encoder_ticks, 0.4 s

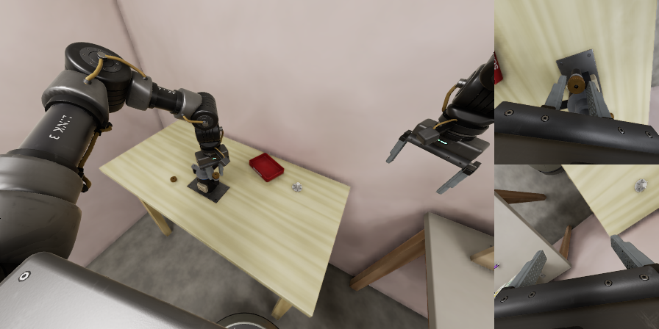R joints 131 26 -134 95 -63 34 -167, 558 -282 331, 0 0 -100, 64 77 0, 110. L joints 105 29 -132 91 -55 13 -164, 565 294 124, 0 0 -100, -70 71 0, 35. Torso joints 796. Base. Camera 128 25 675, 68 21 -71, 30 -95 0
3534,2346,520,3127,1328,2431,142,110,3244,2379,545,3084,1420,2191,177,35,796,0,0,2048

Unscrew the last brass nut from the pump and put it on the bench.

3534,2345,520,3126,1328,2431,142,110,3221,2394,595,3074,1377,2176,440,18,796,0,0,2048
